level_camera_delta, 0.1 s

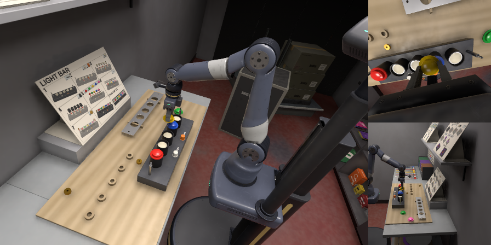R 34 613 775, 0 100 1, 20 -1 98, 40. Base. Camera 795, 11 63 77, 99 -17 0

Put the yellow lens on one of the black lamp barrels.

R503508457499500500486 B500500500
